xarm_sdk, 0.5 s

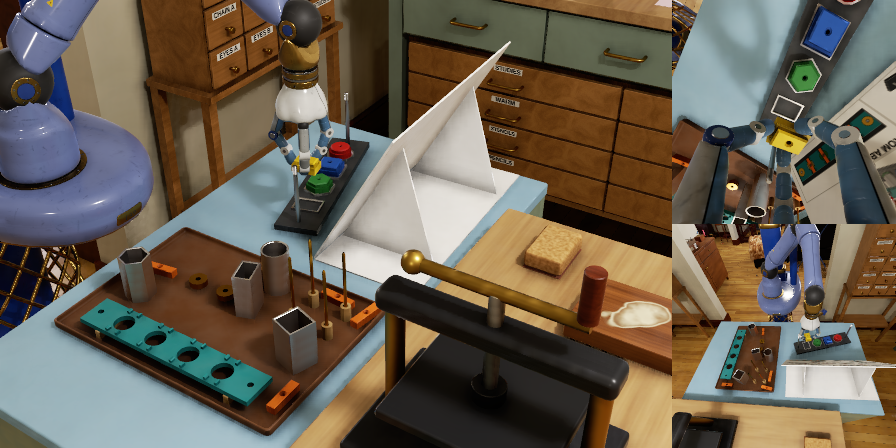R 467 240 909, -3 -1 -100, 99 17 -3, 29, tips 0 -21 145, 19 11 146, -22 12 146. Base. Camera 1264 -802 1660, -48 68 -56, 83 56 -3
arm.set_servo_cartesian([466.8, 240.1, 909.0, -178.4, 0.4, 99.8])
arm.set_gripper_position(173)
arm.move_thumb(0.0, -20.7, 145.0)
arm.move_index(18.8, 11.2, 145.7)
arm.move_middle(-21.7, 12.0, 145.9)
base.move(0.0, 0.0, 0.0)

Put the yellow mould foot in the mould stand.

arm.set_servo_cartesian([466.5, 239.1, 844.0, -178.8, 0.2, 99.8])
arm.set_gripper_position(84)
arm.move_thumb(-1.0, -11.7, 141.0)
arm.move_index(1.9, 5.7, 138.5)
arm.move_middle(-1.7, 4.0, 135.9)
base.move(0.1, 0.0, 0.0)
